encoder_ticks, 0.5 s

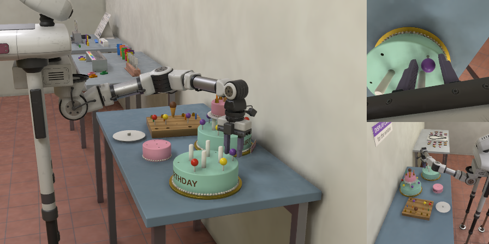R joints 2 104 94 66 75 92 79, 755 -367 116, -1 -1 -100, 56 -83 0, 40. Torso joints 554. Base. Camera 147 -1759 709, 28 91 -30, 96 -29 0
2068,3230,3117,2799,2899,3094,2943,40,554,0,0,2048

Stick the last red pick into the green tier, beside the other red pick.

1975,3291,3061,2879,2854,3142,2939,40,554,0,0,2048
